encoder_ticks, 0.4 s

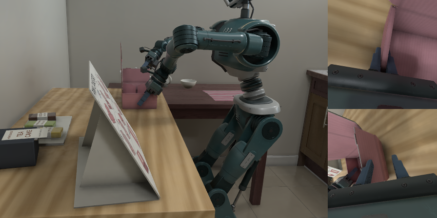R joints 90 81 -102 118 85 -31 49, 480 -269 112, 57 47 -67, -1 -82 -57, 44. L joints 95 18 -118 108 47 -69 107, 495 42 31, 59 1 -81, 2 -100 0, 9. Torso joints 390. Base. Camera 552 1415 405, -12 -95 -28, -99 11 3
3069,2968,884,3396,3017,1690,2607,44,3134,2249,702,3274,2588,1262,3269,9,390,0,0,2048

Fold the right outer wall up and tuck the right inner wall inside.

3124,2858,847,3393,2871,1663,2804,60,3129,2250,694,3277,2574,1272,3270,0,387,0,0,2048
